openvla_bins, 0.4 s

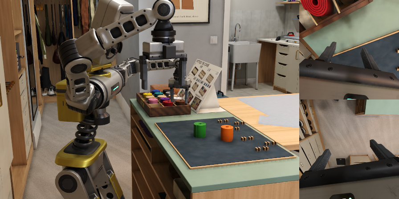R 40 -47 1049, 1 97 25, 90 -11 41, 110. L 163 5 1985, 0 97 24, 91 10 -39, 70. Base. Camera 602, -1 -97 -24

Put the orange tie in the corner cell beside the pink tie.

128 128 128 128 128 128 255 164 144 65 128 128 128 161 128 128 128
